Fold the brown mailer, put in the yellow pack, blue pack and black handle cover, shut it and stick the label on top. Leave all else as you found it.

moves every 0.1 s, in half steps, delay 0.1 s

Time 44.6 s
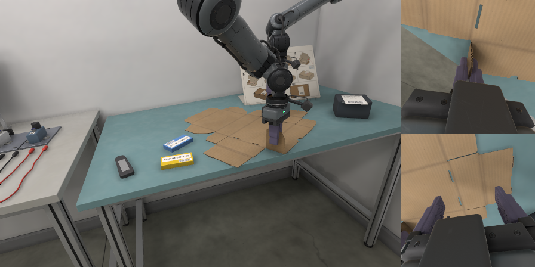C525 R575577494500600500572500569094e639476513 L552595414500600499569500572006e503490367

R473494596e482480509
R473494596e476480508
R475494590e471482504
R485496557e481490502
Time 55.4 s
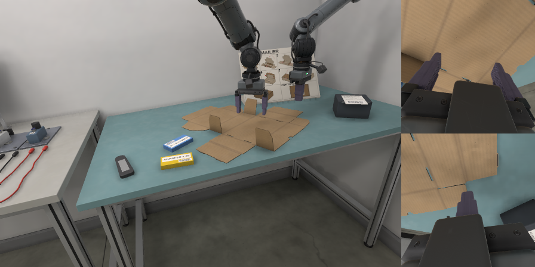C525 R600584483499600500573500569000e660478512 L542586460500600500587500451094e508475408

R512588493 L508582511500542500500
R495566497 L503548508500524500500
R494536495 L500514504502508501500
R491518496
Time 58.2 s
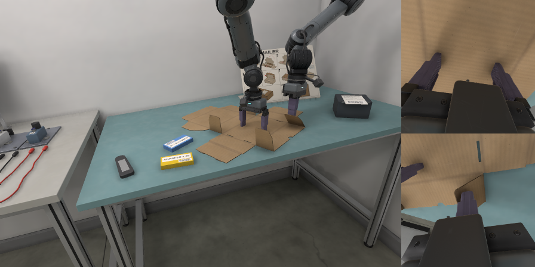C525 R581592459490599491572514568000e646490503 L544602462500600500569500428094e521481413

R494540490
R504488500501502498500
R510436507504502496500e506478523
R514416512508500493500e505472531
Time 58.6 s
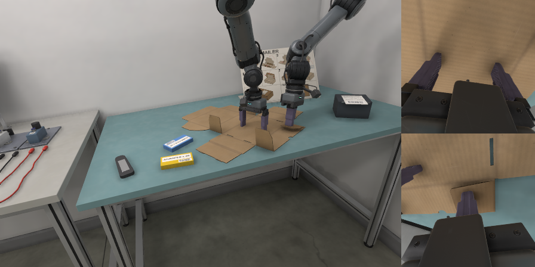C525 R579598456488599489572516568000e645492500 L544602462500600500569500428094e521481413

R519418516506500492500e505474527
R536432531506500492500e521472530
R549450545505500494500e532470529
R536474531504500496500
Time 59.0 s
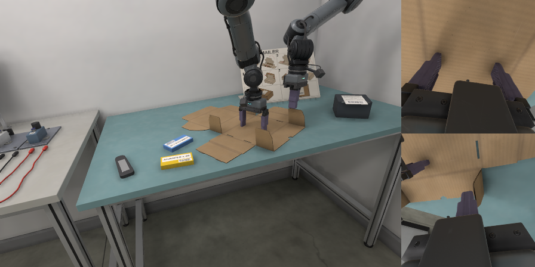C525 R584580461493600494572510568000e648486506 L544602462500600500569500428094e521481413

hold
hold
hold
hold
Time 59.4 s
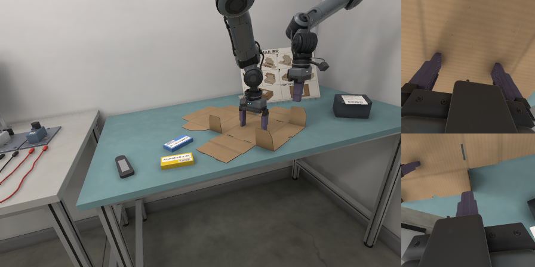C525 R588577465494600496572507569000e651484509 L544602462500600500569500428094e520482413

hold
R504500497
hold
R504502497
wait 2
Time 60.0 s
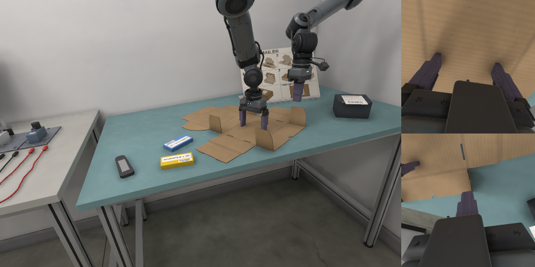C525 R588577465494600496573507569000e651484509 L544602462500600500569500428094e520482413

hold
R504502520501500498500 L500474491e476480499
R505504540502500496500 L500428491498498499460e446456496
R502504550504500497500 L495404497500492500460e437448491
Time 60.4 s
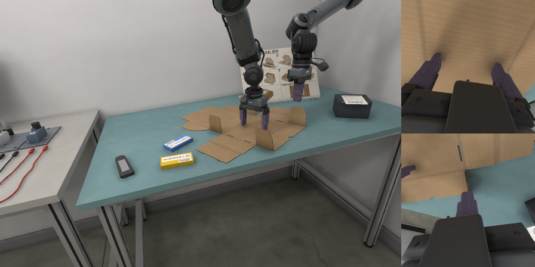C525 R589578467496600496573506569000e651483509 L544598461500600500569500428094e518480413

R502506550504500497500 L487412491500484500460
R506508547502500496500 L477440475498466499500
R506508547502500496500 L462468463498446499460
R507510548504498497500 L453486455500432500460
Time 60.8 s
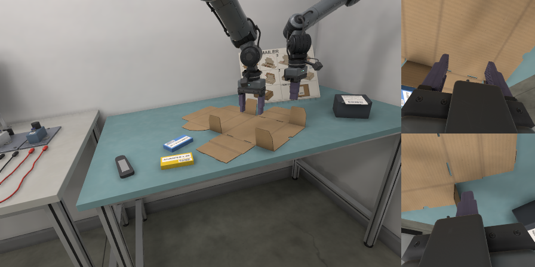C525 R590579479498600498573503569000e653480511 L540582458500600500582500443061e505471408

R509514545 L450494448500426500460
R512516544501498498500 L450498448500424500460e466506434
R514516545501498498500 L449500450500426500500e471504437
R514516545503496499500 L448500452500426500500e473504433
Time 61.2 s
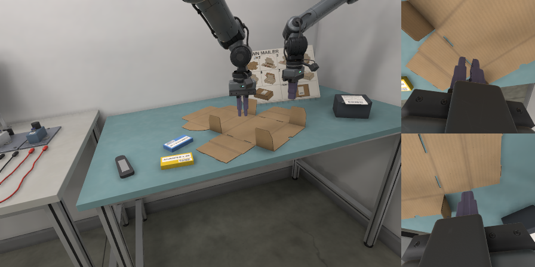C525 R592582489500600500572501570000e655478513 L529580447500600500600500496004e496473394

R515520541500496500500 L450500448498424499500
R517520542500496500500 L448500447498428499500
R517520542500496500500 L447504449500434500500
R515520541500496500500 L443514445500450500500
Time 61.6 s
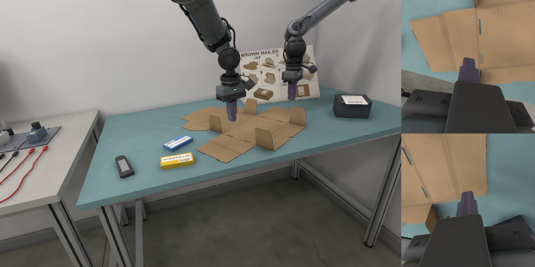C525 R596586498500600500569500572000e657477514 L517580435501600500587500549000e491474378

R515520541500496500500 L438524440500468500500e486492442
R515520541500496500500 L435534437500488500500e487490449
R517520542502496501500 L432542435500504500500e491492451
R517518542502496501500 L431546432500510500500e495494455
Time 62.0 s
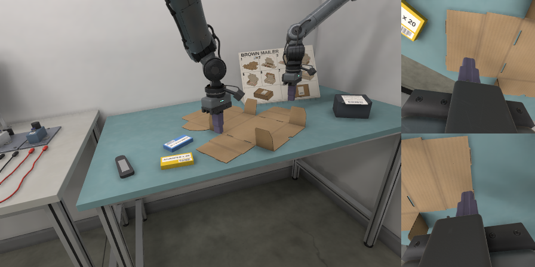C525 R599590508500600500567500574000e659476514 L503586422501600500576500565000e488472365

R514518538500496500500 L436544435500510500500e497496465
R508512524 L459526462
L486508488
hold
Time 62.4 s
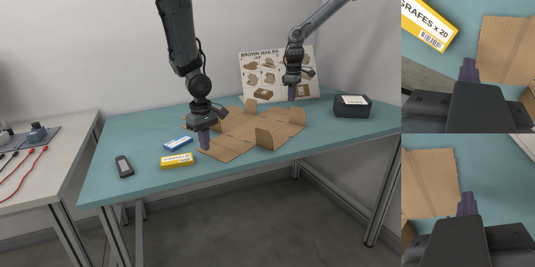C525 R602593514500600500565500576000e659476514 L492593411501600499579500561000e487472358

hold
hold
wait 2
R497500501
hold
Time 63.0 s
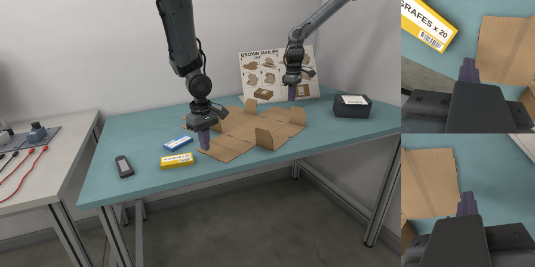C525 R602593514500600500565500576000e659475514 L492593411501600499579500561000e487472358

hold
hold
R500526500e485508495 L499528497
R499550502e475520488 L497552496
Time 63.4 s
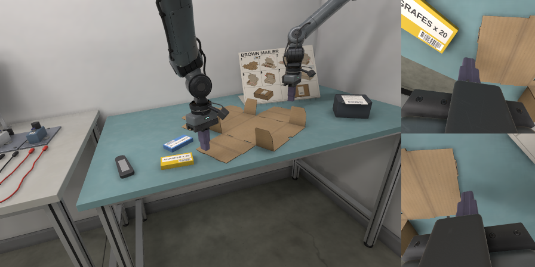C525 R601594514500600500566500576000e659476514 L492594411500600500579500561000e487472358

R498546499 L500544496
R499528497 L501524503
R494514495 L504516506
R492508494 L507510508
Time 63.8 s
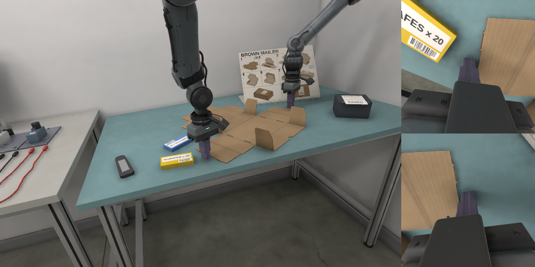C525 R601603514500600500565500576000e655480512 L492602411501600499579500561000e490476361

R492504494 L510504507
R494500495502498501500 L509502509502500501500
R494496495509498509500 L511498510510500507500
R499492497516500517500 L506492505517500515500
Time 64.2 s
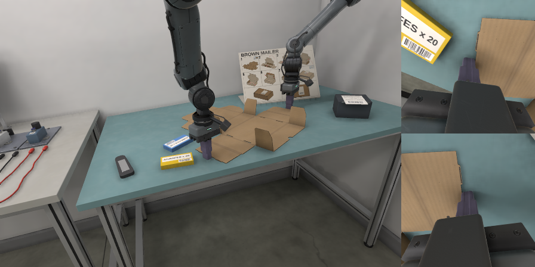C525 R599603513499600502565499576000e653481511 L493603413499600501579500561000e491477362

R500486496523502525500 L506486501526500524500
R496478494525506530500 L505480503532496525500
R495468491508516529500 L509470504528484507500
R491460491488522523500e544474506 L509460509522476486500e490474457
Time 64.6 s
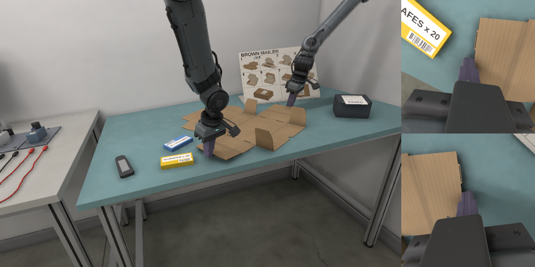C525 R600599512482597518568500573000e665479511 L495600412483597519577501564000e491476351

R482450491479514519500e531468513 L509450518518484478500e486466466
R478444485478504514500 L517444520512496477500e486466475
R475444474477498502500 L526442524502502479500e485470495
R469442469479496492500 L533442532492506480500
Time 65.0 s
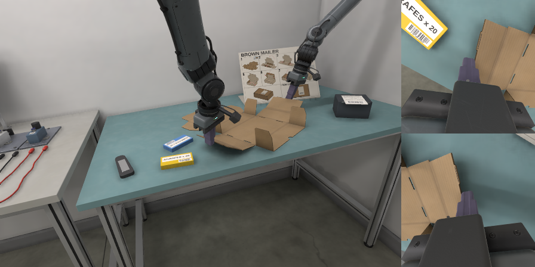C525 R597588509472596506573518566000e673472513 L497589415496596527569483570000e488469343

R459442462482494487500 L538442541487506482500
R452446456483494485500 L547446545484506483500
R447452449489494481500 L554452549480506490500
R443458443495492479500 L557456555479506497500
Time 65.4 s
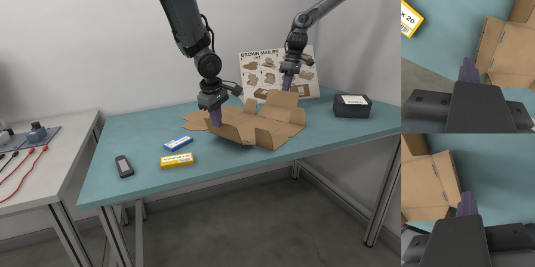C525 R587576501482598492573519566000e666470517 L506576424509598517570482569000e485466350

R436466439503494481500e394514499 L564466561482506505500e507512604
R432476435510498485500e385516490 L568476565484502510500e516514613
R431488432511500487500 L572488567488500510500e529522613
R436496435507500490500 L567496562491500509500e535522600
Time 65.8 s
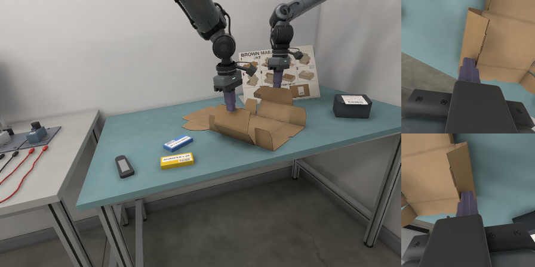C525 R573569487494600495572508569000e645473516 L520569438506600505572493569000e486468371

R468476462506498492500 L537476534492502507500
R504452491507492495540e473474509 L506454505495506506540
R529460487504476497540e493458523 L502460505498518504540
R547484472501460498540e505468521 L512482512499532502540
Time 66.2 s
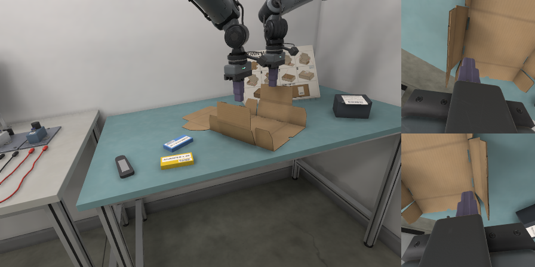C525 R568562481499600500569501572000e631473514 L527563444500600500575499567000e490469385

R558498460501452498540e514488512 L522496518498542499540
R558502455501448498540 L523502520498546499540
R556502454500446500540 L522502524500546500540
R554502460500450500540 L521502521500544500540
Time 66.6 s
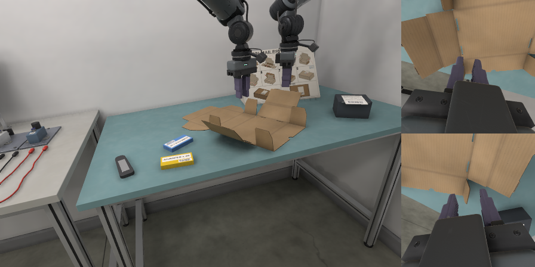C525 R581562472500600500538500593049e633469517 L531562448501600499592500540026e492467391

R535502475500470500538 L514502512500528500540
L504500504500508500540
L497498501500500500532
hold
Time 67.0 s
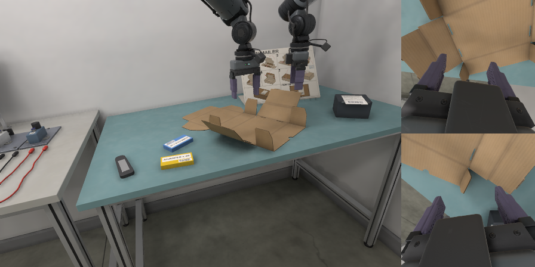C525 R587562467499600500520500598094e636470517 L533562450500600499597500524084e493467395

hold
R504514496503472499500 L513534513502532501500
R509528491504444500500 L527566527502566501500e534514544
R514532489505434503500 L533576532500576500500
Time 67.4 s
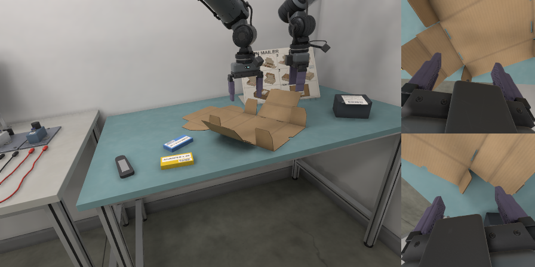C525 R587564466499600501505499600094e635470517 L535567452500600500600500507094e495468396

R513532491505434503500e494500499 L528576534500576500500
R510532489506434501500 L525584526500572500500
R509534491505436503500 L521592521501566498500
R508550493504444502500 L518600518501560498500
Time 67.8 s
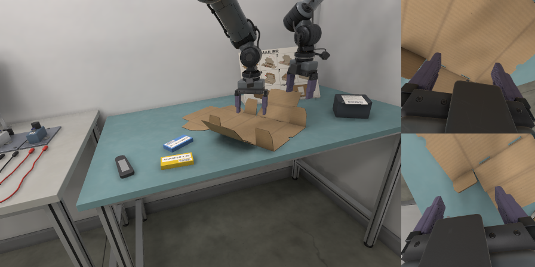C525 R590571464496600505456494590094e633471516 L541585459500600499588499453094e506473408

R506568496503456499500 L515598514502554501500e575536533
R502582496501472498500 L508564506502532501500e551522519
R497582501500488500500 L500526500502510501500
R496552503499496502500 L497510496
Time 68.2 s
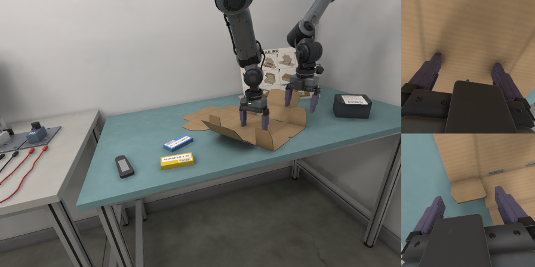C525 R591587463496600505433493574094e632475513 L544602461500600499569499428094e520480415

R497516501 L498512495
R495500506 L500516491
R491498509e492494503 L500518491
R493498510e489492504 L500520491
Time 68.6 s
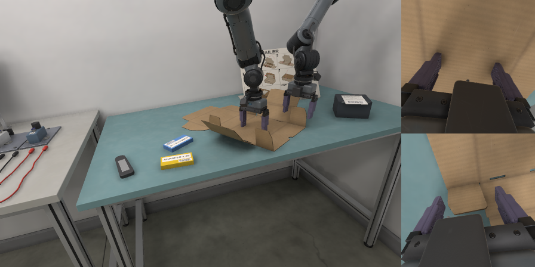C525 R589592465495600505432493573094e631478511 L544602461500600500569500427094e520480414

R494496508e495494502
R493490510
R489484513
R484478519502500501500
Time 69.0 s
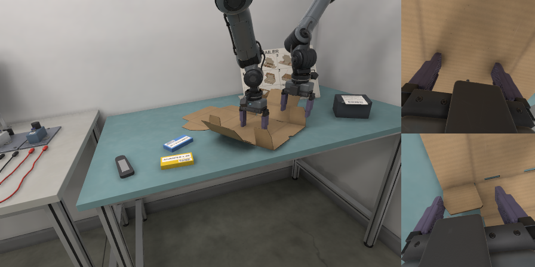C525 R588590466495600504432494573094e630476511 L544602461500600500569500427094e521480414

R477472524
R471472532
R465474539
R462482541
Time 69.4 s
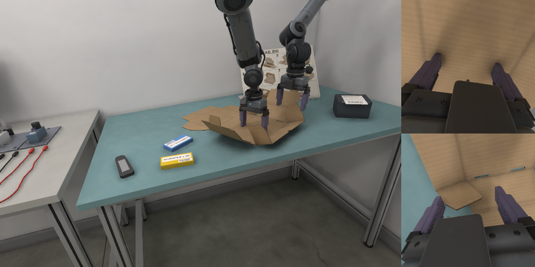C525 R584585471496600504432494573094e630473513 L544602461500600500569500427094e520480414

R459488542
R459498542
R462506541e480492499
R465512539e480492499
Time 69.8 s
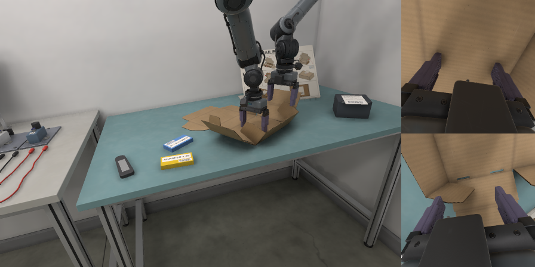C525 R576582479496600504432495573094e627470515 L544602461500600500569500427094e520480414

R473514531 L500512491
R486510515 L500480491
R496506504 L499440493
L497410501
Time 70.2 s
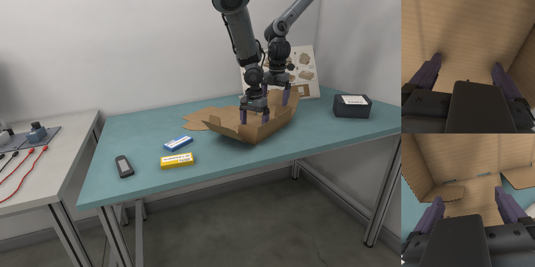C525 R571583484496600504432494573094e624469514 L544599460500600500569500427094e518479414

R499504502 L502408501e451446500
L520422483
L537442462
L553474443
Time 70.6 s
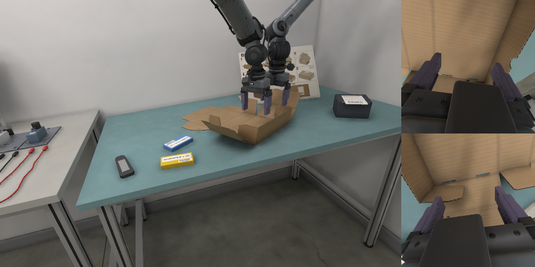C525 R571583485495600505432493573094e624468514 L546581458500600500569500427094e507469413

L556506441
L536550460
L510586489e536540500
L492598512e547542508
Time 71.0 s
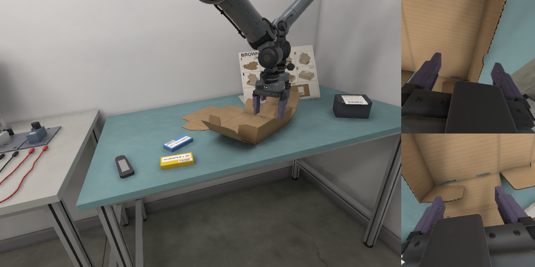C525 R571583485495600505432493573094e624468514 L555586448500600500569500428094e507473409

L484590519e550540507
L488558512
L496526503
L499510497
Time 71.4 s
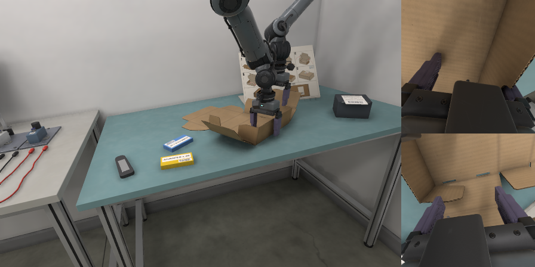C525 R571583485495600505432493573094e624468514 L553602451500600500569500428094e517481411

R499500502 L500510496
R492472507500500500500 L501514494
R480444522498500499500 L501518494
R459456547494500495500
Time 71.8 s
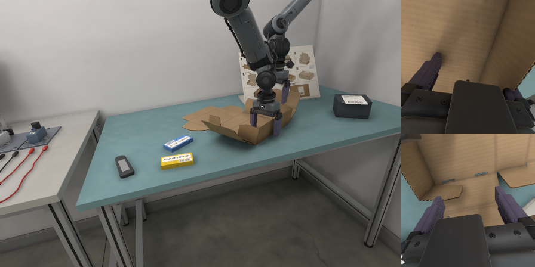C525 R569579486495600504432494573094e624467515 L553603451499600502569502428094e517481410

R439486564489500490500
R429500572488500488500
R434500570490500488500
R461498543
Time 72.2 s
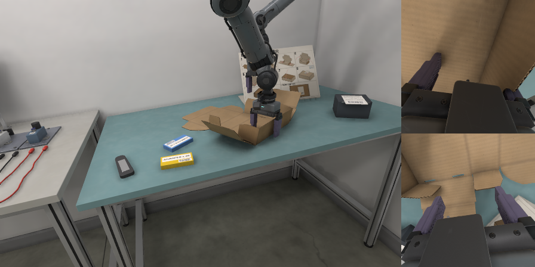C525 R556575500503600497432504573094e615463513 L553603451498600502569503428094e517481410

R488498514498500499500
hold
hold
hold
hold
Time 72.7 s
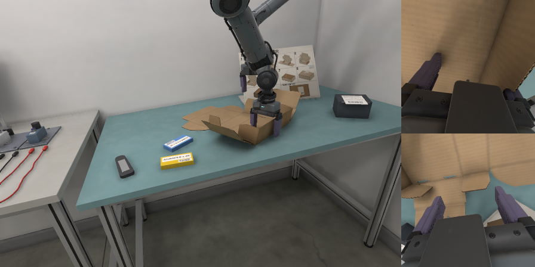C525 R553575504504600495432507573094e610463510 L553603451498600502569503428094e517481410

R504502500
hold
hold
hold
R496516503
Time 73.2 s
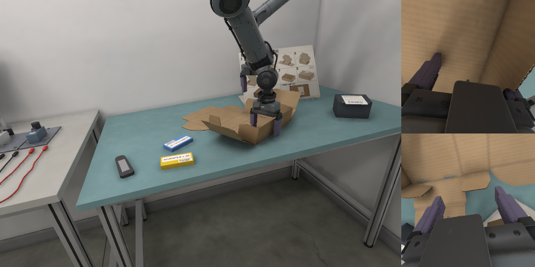C525 R553575504504600495432507573094e610463510 L553603451498600502569503428094e517481410

R492534507
R489540508
R491538509
R496540504
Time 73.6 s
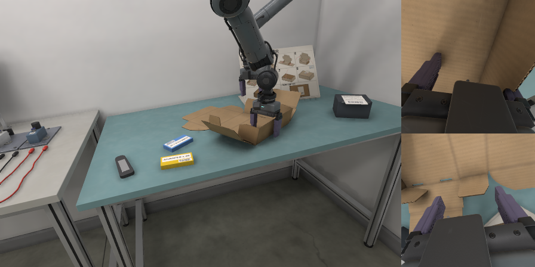C525 R551581505504600495432507573094e607466506 L553603451498600502569503428094e517481410

R500542500
R508536493
R512526488
R512512488
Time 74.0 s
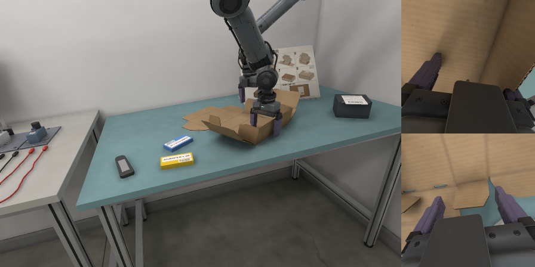C525 R551590505504600495432507573094e603472500 L553603451498600502569503428094e517481410

R512500490
R512492490e509488518
R516486486
R521480479
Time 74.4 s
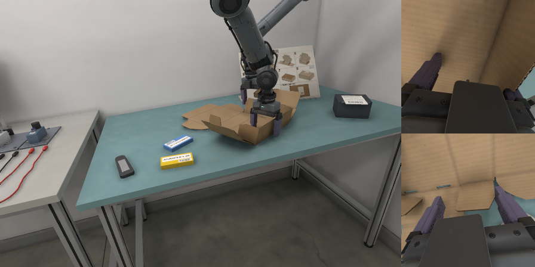C525 R553590503504600495432506573094e606471502 L553603451498600502569503428094e517482410

R527476473
R532476467
R540482460497498496500
R545488455
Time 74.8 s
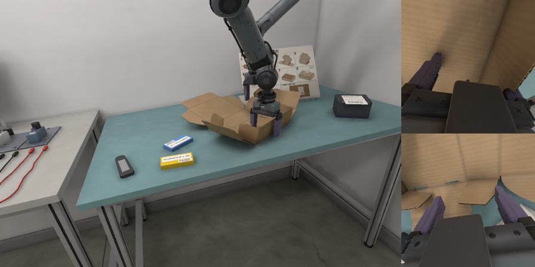C525 R556584500503600496432504573094e611468509 L553603451498600502569503428094e517482410

R545494453
R545502453
R545510455
R543516459
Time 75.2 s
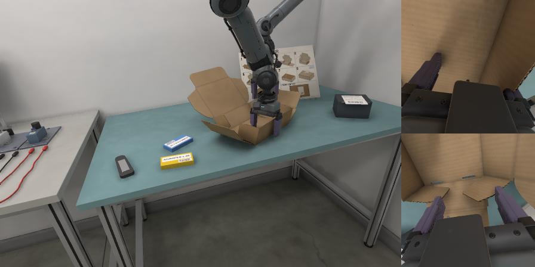C525 R564581491502600497431504573094e618467513 L553603451498600502569503428094e517482410

R538518463
R525520477502500501500
R511516492506500505500 L499508493
R506512496503500504500 L499470493
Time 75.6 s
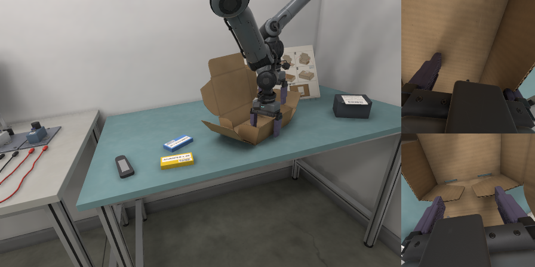C525 R570583485501600499431502573094e622469513 L553603451498600502569503428094e517482410

L499426493
L499398497497498496500e448446501
L495398493496494498460e450444498
L474418476498478499460e445458475
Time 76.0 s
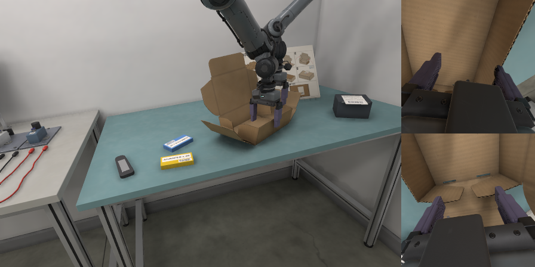C525 R570583485499600500431499573094e623469514 L553589451500600501569501428094e509475410

L450440457498458499460e437472447
L432454444498442499500e434478427
Re493500496 L426462439500434500500e436478413
L424466433500432500466e441478404
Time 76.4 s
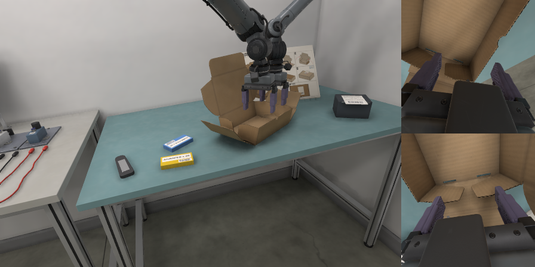C525 R570583485499600500431499573094e623469513 L543575443500600500587500451086e496468399

L424470433499432497500e450478399
L427480435501432494500e458478392
L430490434503432490500
L434498434505430485500
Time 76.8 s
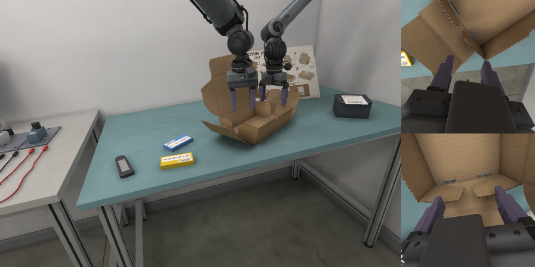C525 R570583485499600500431499573094e623469514 L526568429502600501600498501052e485463377

L437502438506428483500
L437506438507430481500
L441512439507436481500
L447538445509458482500
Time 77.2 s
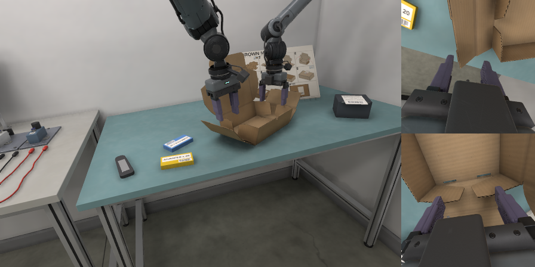C525 R570583485499600500431500573094e622469514 L512568415512599509584485552052e482459350

L457558456512480486500e509500460
L475542474508494493500e505504485
L491514491
hold
